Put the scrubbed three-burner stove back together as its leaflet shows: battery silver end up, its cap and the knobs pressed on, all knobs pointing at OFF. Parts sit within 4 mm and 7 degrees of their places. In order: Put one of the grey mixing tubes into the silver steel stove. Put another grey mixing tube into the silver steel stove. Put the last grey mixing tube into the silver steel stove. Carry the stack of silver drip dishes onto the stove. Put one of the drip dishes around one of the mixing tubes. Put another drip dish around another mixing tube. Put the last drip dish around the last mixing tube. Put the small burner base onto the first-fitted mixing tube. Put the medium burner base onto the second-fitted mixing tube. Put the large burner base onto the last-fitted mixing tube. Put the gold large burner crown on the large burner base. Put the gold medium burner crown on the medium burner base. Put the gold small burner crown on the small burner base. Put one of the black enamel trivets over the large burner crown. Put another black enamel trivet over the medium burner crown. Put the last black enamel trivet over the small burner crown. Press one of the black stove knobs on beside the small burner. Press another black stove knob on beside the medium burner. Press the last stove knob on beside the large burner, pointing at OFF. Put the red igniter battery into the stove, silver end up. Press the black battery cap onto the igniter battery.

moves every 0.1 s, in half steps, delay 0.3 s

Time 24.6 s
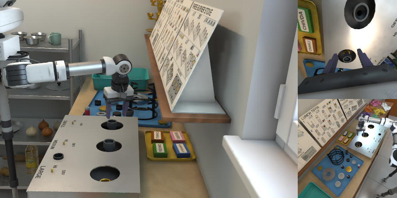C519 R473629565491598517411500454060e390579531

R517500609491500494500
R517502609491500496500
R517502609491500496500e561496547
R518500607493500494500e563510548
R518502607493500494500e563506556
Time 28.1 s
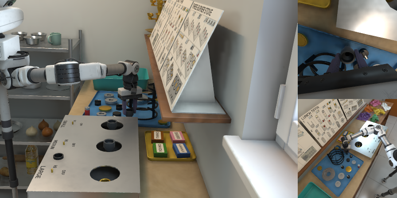C519 R483651628500600500411500454043e425583559

R495400460
R492416430
R491440407
R492470389
R491488383498500501500
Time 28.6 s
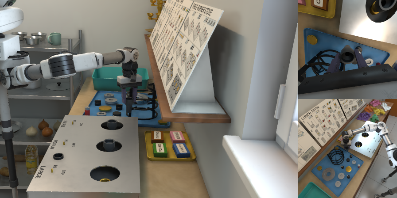C519 R483632622501600500411501454043e421575557

R490498380
R489500382
R490502380
R490500380
R490500380
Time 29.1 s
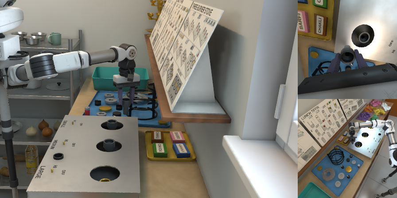C519 R480626594500600500411500454043e407573544

R489498382
R489500382
R489498382
R490498380e463502483
R490498380
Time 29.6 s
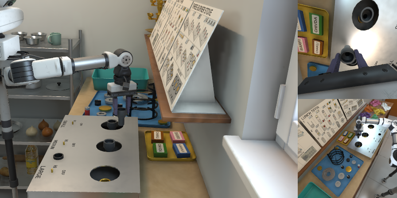C519 R477627563500600500411500454043e394576533

R491500383
R491500383
R491500381
R490500380
R489500382
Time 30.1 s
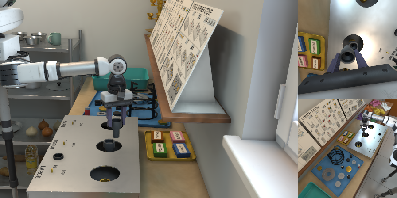C519 R475626533500600500411500454043e385578529

R489500382
R491504383
R492514389
R494528414
R497536442
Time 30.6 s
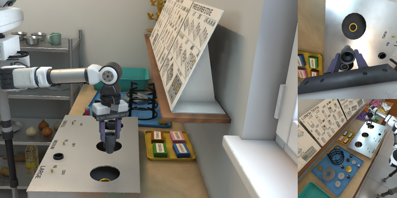C519 R472627503500600500411500454043e386581528

R501526471
hold
hold
hold
R500526500
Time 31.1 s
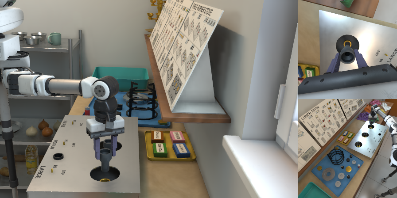C519 R470633486499600499411499454043e392586530

R498550500
R498562500
R500550500500502498500
R500536500
R499526498
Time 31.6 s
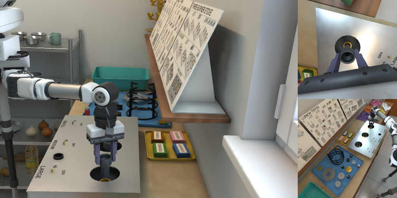C519 R470639486499600499411499454043e391588529

R500520500
R500516500
R500510500
hold
hold
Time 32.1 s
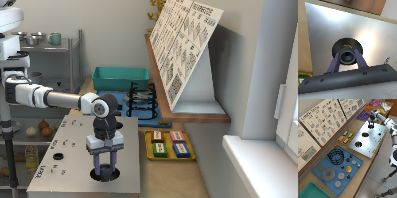C519 R470647486500600499411500455043e389593527

R500502500500500500512
hold
hold
hold
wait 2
R500482502
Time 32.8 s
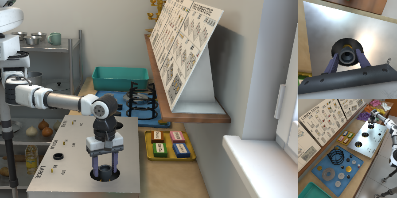C519 R470648486500600499411500455055e389593527

R500452508
R495426528500498500500
R491418555
R484430583500496502500
R479452604500494502500
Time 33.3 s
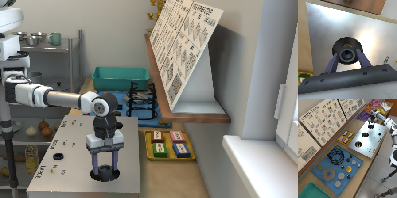C519 R470644487500600499411500455055e389591527

R475476613500490500500
R474494617502490500500
R476504618502490500500
R477508620502488500500
R479508621502488500500
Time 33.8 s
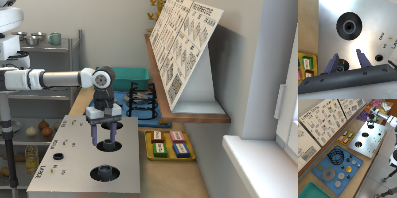C519 R466630507500600499413499451055e378582525

R481506621502488500500
R483506621502488500500
R486506620502488500500
R488508620502490500500
R490508621500490500500e530486511
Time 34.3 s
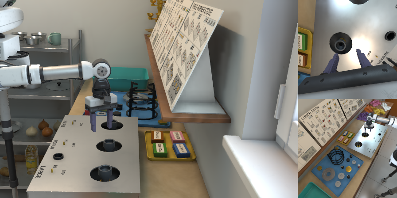C519 R461631537500600499418500443055e371580524

R490506621500488500500e538484515
R492504619502488500500e545486517
R494506620502488500500
R496506620502488500500
R498506621500488500500
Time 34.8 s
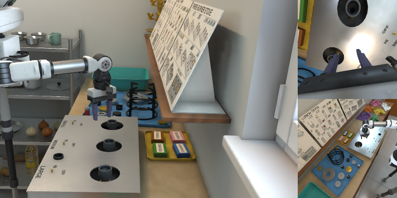C519 R457632568500600499424500435055e377577527

R502506620500490500500
R506506621502490500500
R509506619502488500500
R510504620502488500500
R513506618500488500500
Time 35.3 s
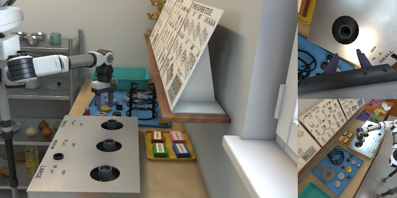C519 R457634599500600499431500427055e394574534

R515506619500490498500
R517506619502490499500
R517504619502490500500
R519504618500490500500
R521504618500492500500
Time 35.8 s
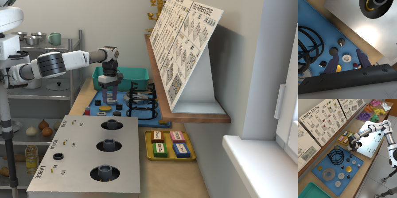C519 R460635629500600499439500421055e415573551

R524506617502494499500
R525506617
R525506617
R527506618500500500500
R532508615
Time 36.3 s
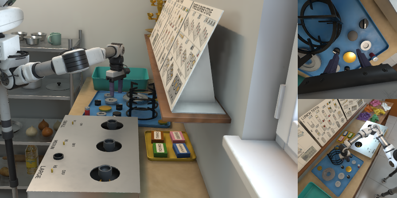C519 R465636659500600500445500417055e432574575

R538520608
R542538599
R543554576
R536560546
R526548519
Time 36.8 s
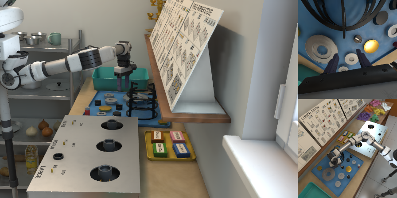C519 R472639689500600499445499416055e440578604

R513524505
hold
R500500498
hold
hold
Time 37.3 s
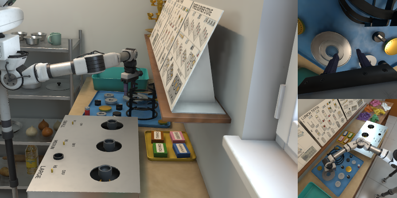C519 R480650700500600499445500416055e442586618

R504520499502500500487
R506542499
R504548499
R500538500
R500520500
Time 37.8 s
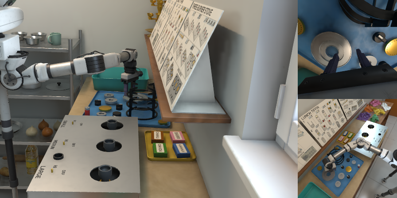C519 R480651700501600500445500416055e442587618

hold
hold
hold
hold
hold
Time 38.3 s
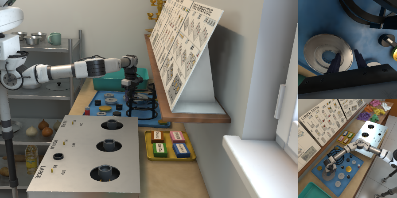C519 R481659699500600500445501416042e443591618

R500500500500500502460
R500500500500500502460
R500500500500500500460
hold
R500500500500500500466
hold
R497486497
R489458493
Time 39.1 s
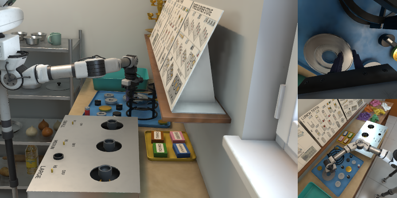C519 R481659699500600500445500416029e443591618

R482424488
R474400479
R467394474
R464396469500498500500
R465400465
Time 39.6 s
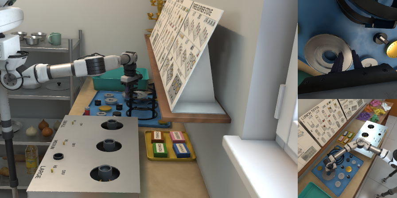C519 R479652698500600500445500416028e442587616

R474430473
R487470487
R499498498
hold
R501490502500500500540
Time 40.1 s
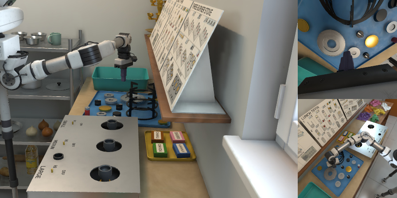C519 R471627691500600501446501416000e439573606

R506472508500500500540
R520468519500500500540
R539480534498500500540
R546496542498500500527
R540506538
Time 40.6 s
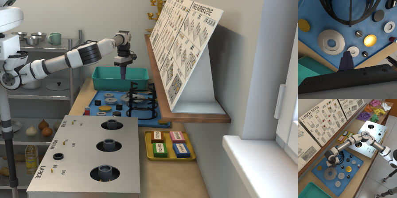C519 R471624691500600501446501416000e438572607

R525508523
R512504509
hold
hold
hold
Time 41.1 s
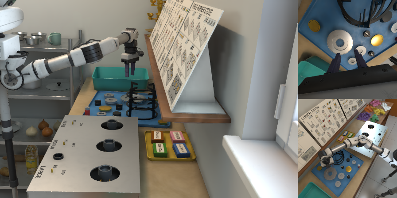C519 R480623699500600500446500416042e438574620

R504480511500494500500
R506468526500488500500
R511498548500476500500
R514550561500466500500
R518582570500460500500
R518586570500458500500
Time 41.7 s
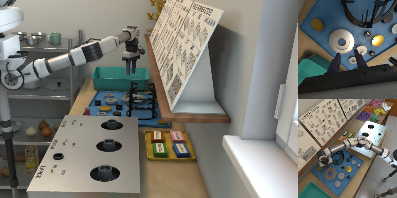C519 R481619702500600500449500414042e438573624

R515586565500458500500
R513588557502462500500
R510582537502472499500
R506568518500484498500
R503540505500492498500
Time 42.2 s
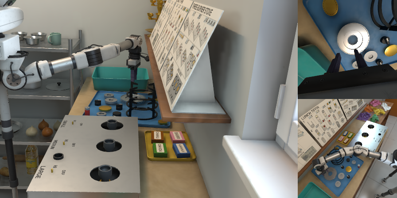C519 R485636718499600499480499402042e435585644

hold
hold
hold
R500522502
R500544502
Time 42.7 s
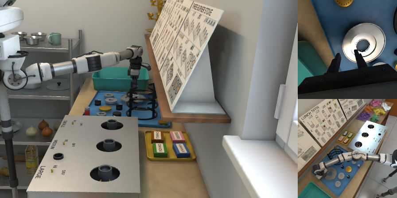C519 R486650723500600500495500400042e434593650

R500550500
R500536500
R500520500
R500508500
hold
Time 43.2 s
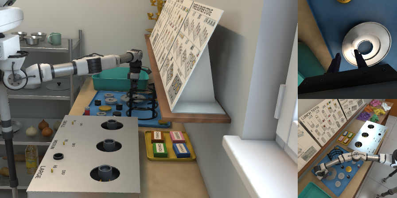C519 R486657723500600500495500400042e434596649

hold
R500500500500500500460
R500500500500500500460
R500500500500500500460
hold
R500500500500500500464
hold
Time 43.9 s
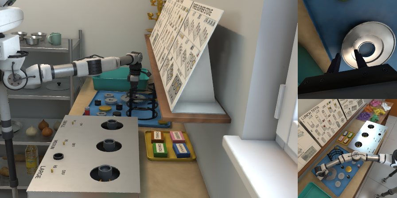C519 R486659723500600500495500400042e434598649

R496482499
R493452496
R486416490
R479394485
R474384479
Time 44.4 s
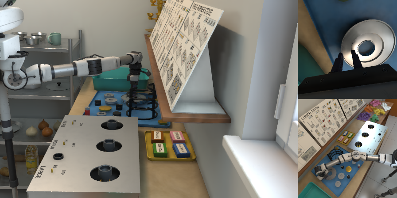C519 R486657723500600500495500400026e435597649

R473382477
R471386468
R469390460
R466402445
R464418426
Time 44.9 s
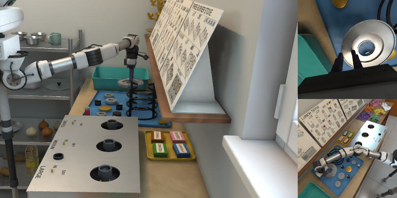C519 R480631719500600501494501400026e436584641

R463448407498500501500
R466480393e504470380
R467504387
R466514385
R466516385
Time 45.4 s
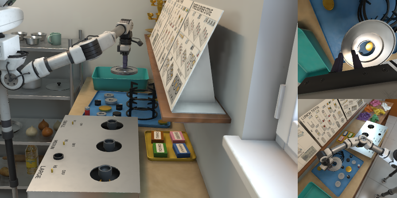C519 R472611701500600500494500400026e437571622

R466516383
R468516383
R466516383
R466516385
R466518385
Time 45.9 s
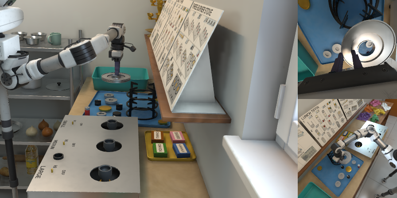C519 R463614672500600500494500400026e434568590

R463518386e443510396
R463516386e435512400
R463516386e429518403
R464516384e423524408
R461516386498500501500
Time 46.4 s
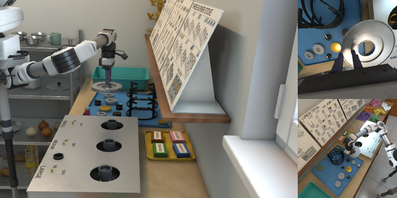C519 R454618643499600501494501400026e423571562

R461514386
R461514388
R461516386
R461516388e387516440
R461516388e376496452
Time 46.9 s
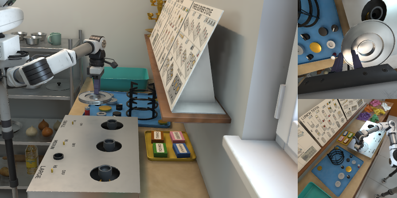C519 R444622615499600500495500400026e403577539

R461520388e380506461
R464526391e392530468
R472532403e411540477
R483536426e436536485
R491530453
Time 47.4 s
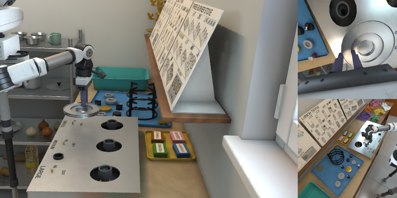C519 R434627586499600501495501400026e374582524

R497516479
hold
hold
hold
hold
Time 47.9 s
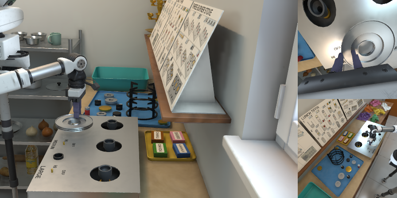C519 R431634572499600501495501400026e359590520

R500504502
R499512504500500500500
R500526502
R500534500
R500532500
R500524500
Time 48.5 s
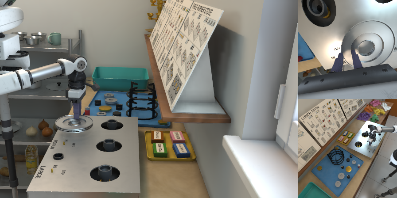C519 R431636573499600501495501400026e359591520

R498518500
R498514500
R500508500
hold
hold
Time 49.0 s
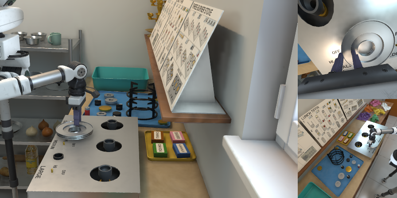C519 R430643573499600501495501400026e359595520

hold
R500500500500500500520
hold
hold
hold
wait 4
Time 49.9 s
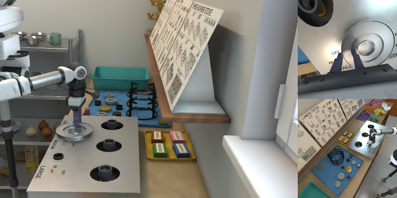C519 R431644573499600501495501400038e359595520

R498492500502498500500
R497474497502492500500
R495464495504482499500
R492468492506474499500
R490476489508470500500
R488482489508470500500
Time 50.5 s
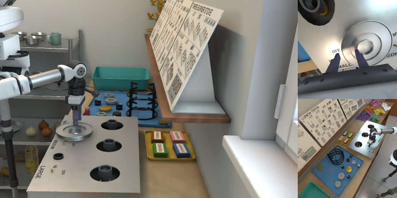C519 R430640573499600502498502400046e358595520

R492486492506478499500
hold
R499498498
hold
hold
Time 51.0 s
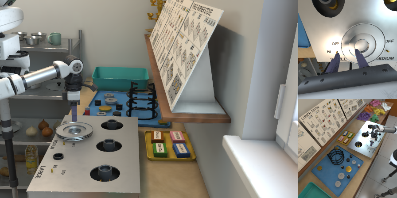C519 R428635570498600508521508402046e354597519

R500500500500500500516
hold
hold
hold
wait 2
R500512500
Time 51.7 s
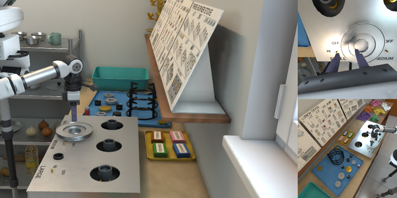C519 R428635570498600508521508402052e354597519

R500534500502500500500
R500548500
R502546500
R500530500
R500514500
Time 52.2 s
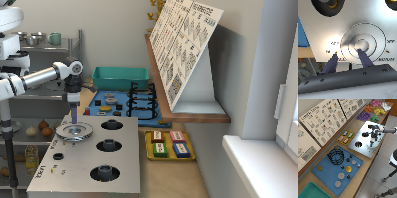C519 R428638570498600508521508402062e354599519

hold
hold
R500500500500500500460
R500500500500500500460
R500500500500500500460
hold
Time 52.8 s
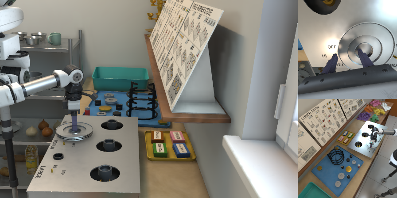C519 R428645570498600509521509403062e353603519

R500500500500500500460
R500500500500500500490
R500500500500498500490
R500506500502498500490
R500512502504500501500
R500518502508500502500
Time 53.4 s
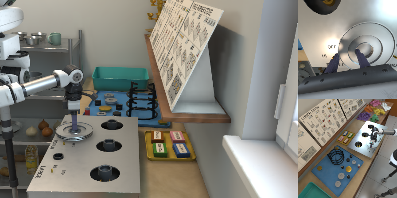C519 R428645570498600509521509403051e353603519

R500524502510500502500
R499528504511500505500
R499532504511500505500
R499536504513500505500
R499538504
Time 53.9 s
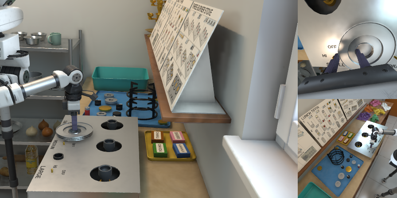C519 R428645570498599511521511403051e353604519

R499538504513500505500
hold
R499530504
R499524504511500505500
R499516504
R500510502509500504500
R500508502
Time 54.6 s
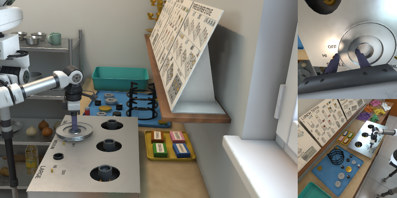C519 R428645570498599511521511403051e353604519

R500508502508500502500
hold
hold
hold
hold
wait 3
